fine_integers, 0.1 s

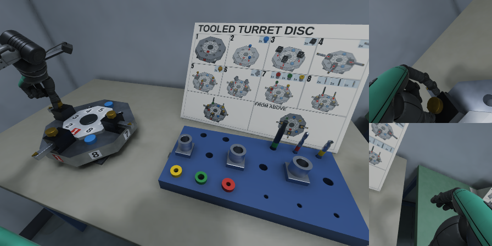R 372 -400 306, 0 1 -100, 90 -43 0, 96, tips 15 -12 123, 21 106 124, 4 106 125, -13 107 122, -28 104 102. L 472 625 102, 0 0 -100, -26 -96 0, 11, tips 1 -28 125, 28 -64 126, 7 -44 68, -10 -42 61, -22 -41 56. Base. Head 17 32. Camera 153 27 385, 72 25 -65, 29 -96 -4
37243,-40039,30618,-26474,-16789,-44,9600,1495,-1204,12306,2110,10565,12424,396,10633,12532,-1253,10669,12162,-2813,10437,10222,47206,62474,10219,31122,-4192,-1,1127,105,-2771,12516,2833,-6350,12586,664,-4448,6843,-975,-4204,6146,-2172,-4098,5577,0,0,0,2997,5553

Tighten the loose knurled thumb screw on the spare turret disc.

37250,-40077,30603,-26470,-16787,-53,9600,1492,-1200,12307,2112,10562,12425,393,10631,12533,-1256,10666,12164,-2815,10434,10224,47216,62437,10241,31122,-4201,2,1948,1505,-2171,12416,1533,-6850,12486,657,-4461,6785,-977,-4201,6149,-2148,-4100,5587,0,-9,-3,2989,5554
